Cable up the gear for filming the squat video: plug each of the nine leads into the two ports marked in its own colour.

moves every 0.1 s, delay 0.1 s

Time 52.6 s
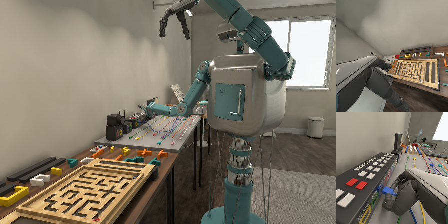C510 R452603681445581519533500594006t521530608i518559610m506545563e530563605 L511467461500600500582500557096t515512623i521394624m504394625e583466458

R490498503
R490498503501500501500t503529480
R490499504504497500500
R490500504505496500500
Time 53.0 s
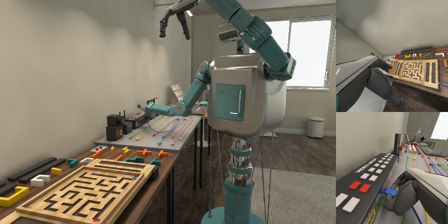C510 R450603682445581521532498595006t520530608i518559610m506545563e528562606 L511467461500600500582500557096t515512623i521394624m504394625e583466458

R491499504502498501500
R491499503498500502500
hold
hold
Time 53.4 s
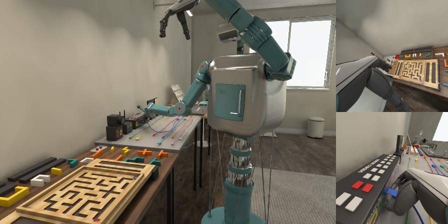C510 R449603682444580520531498595006t520530608i518559610m506545563e528562607 L511467461500600500582500557096t515512623i521394624m504394625e583466458

hold
hold
R495499502499498500500
R496499503499495501500
R496500504499492501500
